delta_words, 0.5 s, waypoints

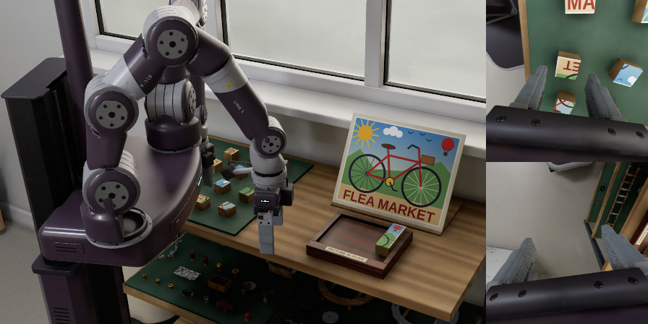R 11 834 1225, 0 100 0, 21 0 98, 94. L -178 1009 1728, 0 100 -1, 61 1 80, 56. Base. Camera 1085, -3 48 88, 100 6 0

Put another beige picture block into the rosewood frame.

R right 0 tipaway 0 L left 2 down 29 away 3 tipaway 0 B500500500
